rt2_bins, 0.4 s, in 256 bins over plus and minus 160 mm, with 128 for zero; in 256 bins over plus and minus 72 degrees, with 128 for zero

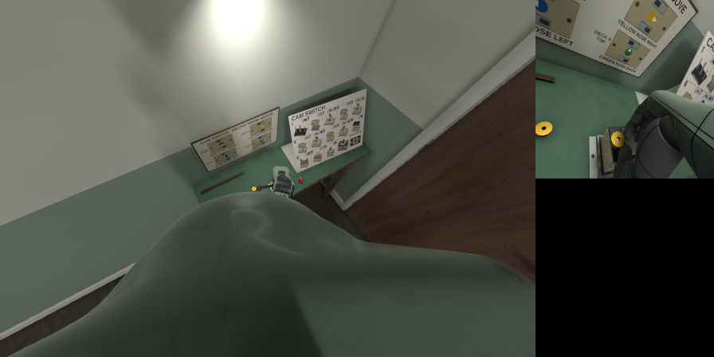R 500 -158 72, 3 -1 -100, 95 -31 3, 3, tips 20 40 128, 25 70 129, 8 53 90, -13 49 80. Camera 90 -15 965, 44 -10 -89, -22 -98 0

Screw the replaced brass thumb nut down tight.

0 128 128 128 128 128 128 226 124 119 130 128 138 131 128 128 128 128 128 128
